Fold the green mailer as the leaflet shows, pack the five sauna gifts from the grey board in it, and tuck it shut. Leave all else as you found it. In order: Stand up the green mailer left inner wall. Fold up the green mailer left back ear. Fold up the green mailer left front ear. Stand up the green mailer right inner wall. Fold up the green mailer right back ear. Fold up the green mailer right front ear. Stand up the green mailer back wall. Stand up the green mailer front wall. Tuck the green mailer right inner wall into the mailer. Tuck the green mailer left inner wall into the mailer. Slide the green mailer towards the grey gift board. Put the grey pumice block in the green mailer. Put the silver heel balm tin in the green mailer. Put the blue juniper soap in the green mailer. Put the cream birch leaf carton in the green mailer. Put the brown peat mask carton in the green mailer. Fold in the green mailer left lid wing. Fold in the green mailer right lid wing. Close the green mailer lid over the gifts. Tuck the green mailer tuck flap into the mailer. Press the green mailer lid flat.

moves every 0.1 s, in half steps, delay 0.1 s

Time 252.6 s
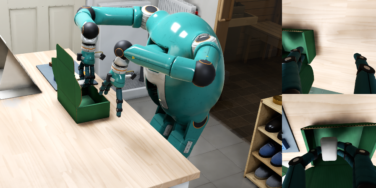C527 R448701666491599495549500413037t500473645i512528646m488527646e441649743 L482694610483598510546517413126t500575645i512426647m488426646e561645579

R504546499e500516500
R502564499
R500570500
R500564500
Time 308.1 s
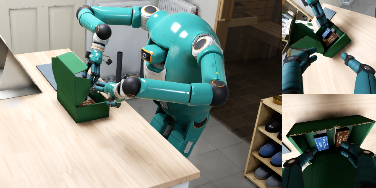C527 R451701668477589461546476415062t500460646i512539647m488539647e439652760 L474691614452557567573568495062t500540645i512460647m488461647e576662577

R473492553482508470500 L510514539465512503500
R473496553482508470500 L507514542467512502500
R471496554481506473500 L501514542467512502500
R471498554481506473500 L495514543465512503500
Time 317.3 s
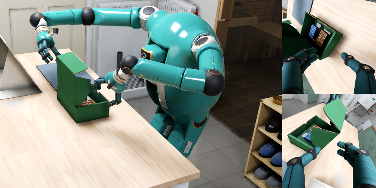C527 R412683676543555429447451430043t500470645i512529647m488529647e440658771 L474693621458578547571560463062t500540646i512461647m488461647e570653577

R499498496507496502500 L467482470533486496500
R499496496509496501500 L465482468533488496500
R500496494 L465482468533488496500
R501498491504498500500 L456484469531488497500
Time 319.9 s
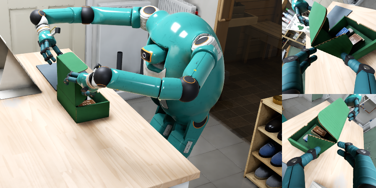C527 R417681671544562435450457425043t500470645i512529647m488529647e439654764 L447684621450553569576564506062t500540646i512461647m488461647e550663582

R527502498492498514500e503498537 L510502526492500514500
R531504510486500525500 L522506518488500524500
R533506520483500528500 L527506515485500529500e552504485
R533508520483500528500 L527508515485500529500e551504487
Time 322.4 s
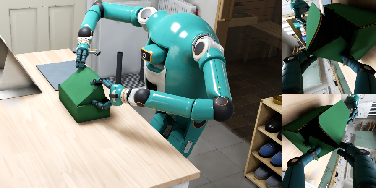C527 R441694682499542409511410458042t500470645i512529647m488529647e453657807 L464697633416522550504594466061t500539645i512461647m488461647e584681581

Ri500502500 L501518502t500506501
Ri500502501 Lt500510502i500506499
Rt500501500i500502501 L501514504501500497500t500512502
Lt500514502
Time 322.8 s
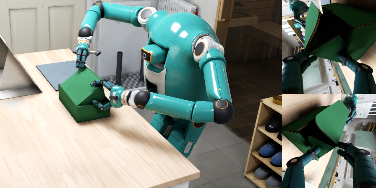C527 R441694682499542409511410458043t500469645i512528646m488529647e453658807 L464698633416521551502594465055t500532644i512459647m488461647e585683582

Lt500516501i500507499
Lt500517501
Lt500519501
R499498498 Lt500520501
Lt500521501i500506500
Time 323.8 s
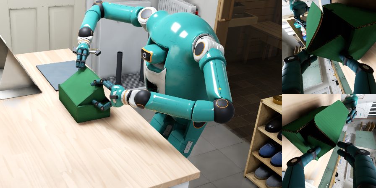C527 R441694682499542409511410458043t500469645i512529647m488529647e453658807 L464698633416520550502594465056t500535645i512462647m488461647e585683582

R505490524502504495500 Lt500527499i500503500
R515488533508506486500 Lt500527499
R530490534512506476500 Lt500528498
R551500532512504476500 Lt500528498i500501500
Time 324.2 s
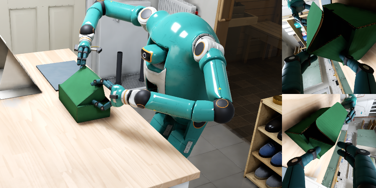C527 R443692686498545410505411455043t500470645i512529647m488529647e455654811 L464697633416520550502594465057t500536645i512463647m488461647e585683582

R571518535507502485500 Lt500528498
R574526515504500494500 Lt500528498
R558518472e483550483 Li500500499
R541512438 Lt500528498i500499499
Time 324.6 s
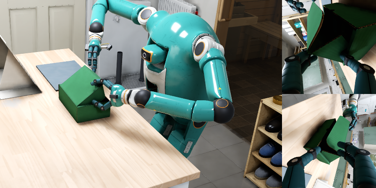C527 R457695693502550413493414450043t500470645i512529647m488529647e460649815 L464697633416520550501594465058t500537645i512463647m488461647e585683582

R529510429
R523512436 Li500499500
R510522452 Li500499500
R497528469
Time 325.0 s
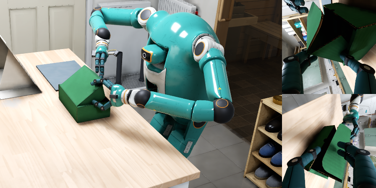C527 R464698681503550414493414450043t500470645i512529647m488529647e452667803 L464697633416520550502594465059t500537645i512462646m488461647e585683582

R485530482 Lt500529498
R481524488
R488514492 Li500499501
R494504496499502498500m500498500
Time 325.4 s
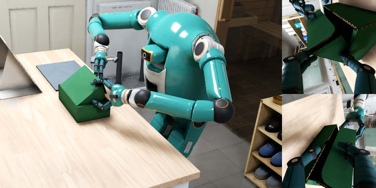C527 R463704674502550414494414450043t500470645i512529647m488531647e451673798 L464697633416520550501594465059t500538645i512461646m488461647e585683582

hold
R497502499500500500500
Rm500498500 Li500501500
Rm500498500
hold
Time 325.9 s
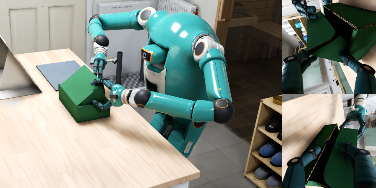C527 R463704674502550413493414450043t500470645i512529647m488530647e451674798 L464697633416520550501594465060t500538645i512460647m488461647e585683582

hold
R499504498 L501524502490510497500
R502510499 L503524503478520500500i500502499
R502512499 L504524505475524501500
R502512499 L506524504471524502500t500529499e488504502
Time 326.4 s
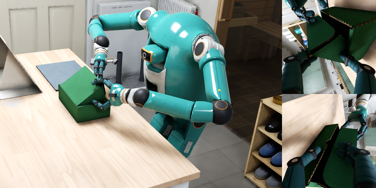C527 R464705674502550413493414450042t500470645i512529647m488528647e451675798 L465697634420524556496590456060t500538645i512461647m488461647e584685583

R502514499m500501500 L506526504470520505500t500528499e489496498
R502514499m500502500 L507528502469516507500
R504514500 L507530502465514509500
R504510500m500503500 L506530500465512509500i500499500
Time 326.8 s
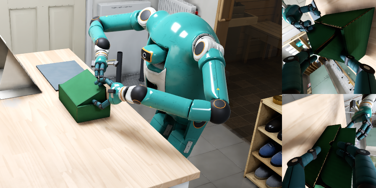C527 R465708675502550413493414450041t500470645i512529647m488527646e452677799 L466698636426532559483576438060t500539645i512462646m488461647e581684582

R508498510501502497500m500504501 L505526496478508504500t500527498
R511480519504502492500 L502520495491504499500t500515500i500504500m500505499
R506474517506500483500m500502500 L500516494t500508500
R498474507509500473500m500499500 L500512494t500505500
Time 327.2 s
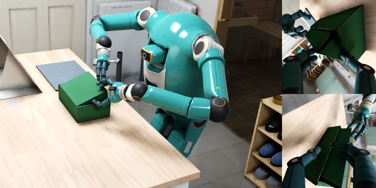C527 R467707678503551414490414449043t500470645i512529647m488530647e453676801 L467699637427536558476566429060t500539645i512463646m488462647e581682581

R493474503511500468500m500499500 L500508494t500499500i500509500m500507500
R493474503513500465500 L502504493t500499500i500510500m500507500
R493474505511500466500 L500502496t500499500i500511500
R493476505511500466500 Lt500498500i500500499m500497501
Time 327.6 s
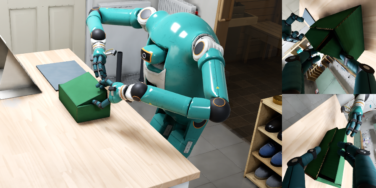C527 R466700679516556418469424442043t500470645i512529647m488530647e450665801 L467699636428537558477566429052t500538645i512466647m488470646e581681581

R482480498510500471500 Lt500497500i500509499m500504500
R471486490508500476500 Lt500498500i500508499
R461496482504500483500 Li500508500m500504500
R457508478 Lm500502500
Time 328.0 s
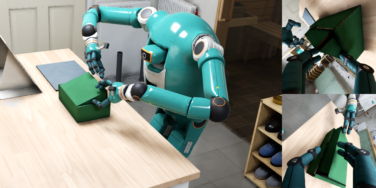C527 R461696678527556422455436438043t500470645i512529647m488530647e449662799 L467699636428538558477566429049t500537645i512469647m488473646e581681581

R470518483e492512479 L500504500t500499500
R492526495 Lt500499500
R503522501500500500500 Lt500501500
hold
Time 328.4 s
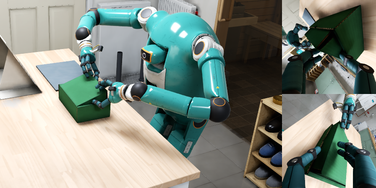C527 R456699676528556422454437438043t500470645i512529647m488530647e447665795 L467699636428538558477566429048t500537645i512470647m488474646e581681581

hold
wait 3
R500504500
hold
hold
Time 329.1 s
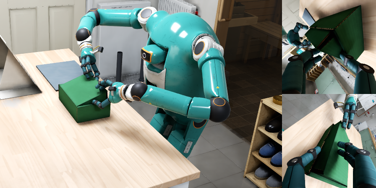C527 R457700676528556422454437438043t500470645i512529647m488530647e447665795 L467699636428538558477566429048t500538645i512471647m488474646e581681581

hold
L500498500
L500494500
L500490500
L499486498i500502500
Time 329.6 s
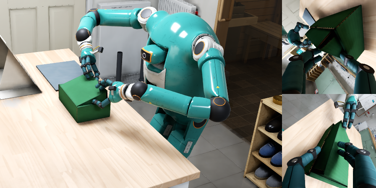C527 R457700676528556422454437438043t500470645i512529647m488530647e447666795 L467698636428538558477566429048t500538645i512473647m488474646e581681581

L504478492
L506470487t500498500i500491500m500491500
L510468481t500502500i500487500m500487500
L511470479
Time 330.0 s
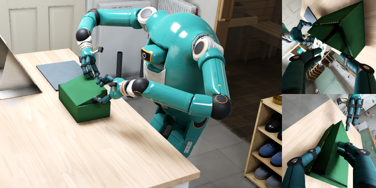C527 R457700676528556422454437438043t500470645i512529647m488530647e447665795 L468693634428538558477566429050t500538645i512471647m488471646e582678580

R500502500 L511472477
L509476479
L506488487
Li500499500
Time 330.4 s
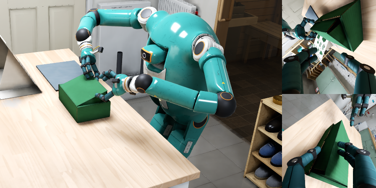C527 R457700676528556422454437438043t500470645i512529647m488530647e447666795 L471687630428538558477566429061t500540645i512462647m488461646e585675579

hold
Rm500499499
R500504500 L503496497
R505518502 L514480474e518482497
R508532504 L524464450
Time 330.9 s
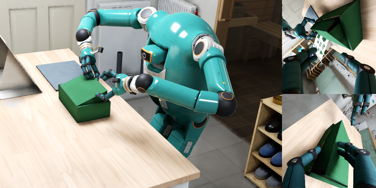C527 R457701676528556422454437438043t500470645i512529647m488530646e447666795 L471686629428538558477566429061t500540645i512461647m488461646e585674579

R508536504 L529456440500498500500
R508534504 L528458443
R505528502m500498500 L517474466
R505526502m500497500
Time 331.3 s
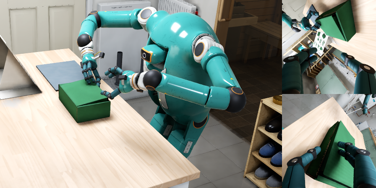C527 R458707677528556422454437438043t500470645i512529647m488531646e448669796 L477678618427538558478566428061t500540645i512461647m488461646e593669579

R503522501
R502516499m500496500 L498500501
R500510500m500495500
hold
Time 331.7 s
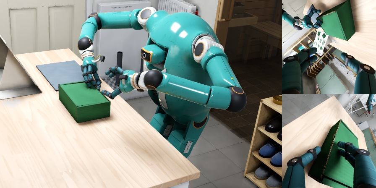C527 R459712677528556422454436438044t500470645i512529647m488532647e449671796 L477677616428538558478566428061t500540645i512461647m488461646e593669579

hold
Rm500494500
R500502500m500493499
R500490500
R500474500m500492499
R503456503m500496500
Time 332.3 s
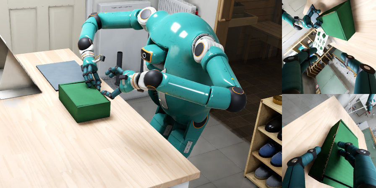C527 R459711677528556422454437438043t500470645i512529647m488529647e449671796 L477677616428538558478566429061t500540645i512461647m488461646e593669579

R503448514m500502500
R490450536m500504500
R473454559m500504500
R465456571e531458559
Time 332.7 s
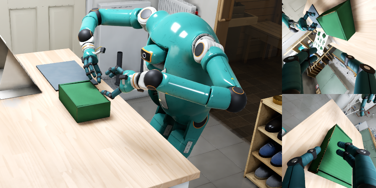C527 R459702679528556422454437438041t500470645i512529647m488526646e450665800 L477677616428538558478566429061t500540645i512461647m488461646e593669579

R460454575e534454556
R460454575
R461456572
R464462565
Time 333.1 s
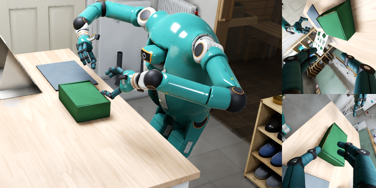C527 R451692695528556422454437438043t500470645i512529647m488529646e457655813 L477677616428538558478566429061t500540645i512461647m488461646e593669579

R470468552
R483482530
hold
hold
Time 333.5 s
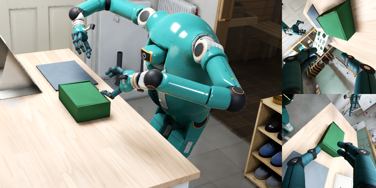C527 R444684708528556422454437438043t500470645i512529647m488529646e463649819 L477677617428538558478566429061t500540645i512461647m488461646e593669579

hold
hold
hold
hold
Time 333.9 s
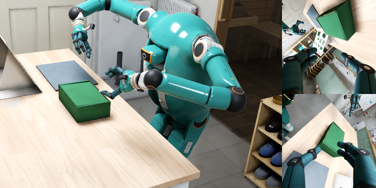C527 R444683708528556422454437438043t500470645i512529647m488529646e463649819 L477677616428538558478566429061t500540645i512461647m488461646e593669579

hold
hold
hold
hold
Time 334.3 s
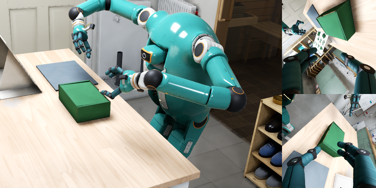C527 R444684708528556422454437438043t500470645i512529647m488529646e463649819 L477677616428538558478566429061t500540645i512461647m488461646e593669579

done
